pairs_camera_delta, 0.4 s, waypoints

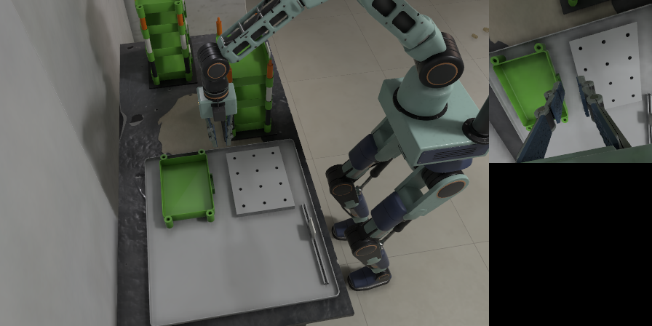R -67 -69 1250, 2 60 80, 99 -14 8, 26. Base. Camera 1128, -1 -60 -80

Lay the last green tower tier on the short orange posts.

position x=-37 y=+106 z=+60 rotation rx=-0.3 ry=-0.4 rz=+0.3
